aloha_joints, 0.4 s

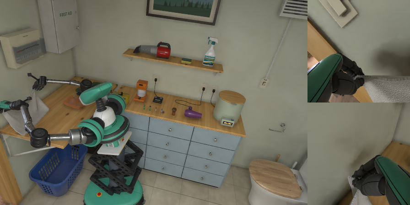R joints 128 4 -98 45 59 -81 117, 789 -85 1086, 59 17 -79, 39 -92 10, 0, tips 20 47 123, 25 58 127, 4 48 123, -12 47 122, -28 49 109. L joints 122 48 -92 84 49 -51 55, 764 238 1059, 53 2 -85, -85 -4 -53, 0, tips 16 -46 123, 22 -58 126, 4 -53 124, -13 -50 122, -27 -52 109. Torso joints 137. Base. Camera -555 1167 2011, 18 -83 -52, -96 -28 10
[2.132, 0.829, -1.608, 1.471, 0.852, -0.887, 0.962, 0.00, 0.016, -0.046, 0.123, 0.022, -0.058, 0.126, 0.004, -0.053, 0.124, -0.013, -0.050, 0.122, -0.027, -0.052, 0.109, 2.235, 0.078, -1.718, 0.778, 1.023, -1.420, 2.049, 0.00, 0.020, 0.047, 0.123, 0.025, 0.058, 0.127, 0.004, 0.048, 0.123, -0.012, 0.047, 0.122, -0.028, 0.049, 0.109, 0.137, 0.000, 0.000, 0.000]

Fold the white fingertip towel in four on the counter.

[2.247, 0.851, -1.596, 1.541, 0.959, -1.005, 0.920, 0.00, 0.018, -0.066, 0.113, 0.020, -0.043, 0.120, 0.005, -0.048, 0.122, -0.013, -0.050, 0.122, -0.027, -0.052, 0.109, 2.338, 0.194, -1.714, 0.982, 1.074, -1.514, 2.079, 0.00, 0.018, 0.068, 0.113, 0.019, 0.036, 0.118, 0.005, 0.045, 0.122, -0.012, 0.047, 0.122, -0.028, 0.049, 0.109, 0.136, 0.000, 0.000, 0.000]
